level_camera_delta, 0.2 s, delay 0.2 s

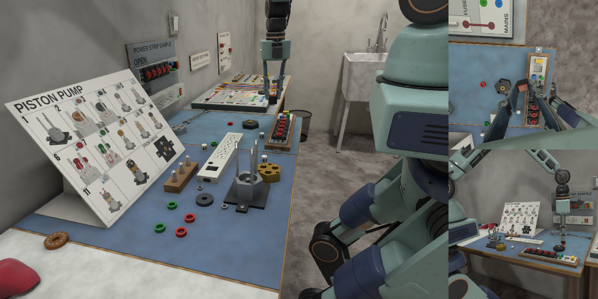R 170 249 976, 0 100 -1, 100 0 2, 28. Base. Camera 368, -1 44 90, 100 3 0

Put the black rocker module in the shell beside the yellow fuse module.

R550520513501533500492 B500500500
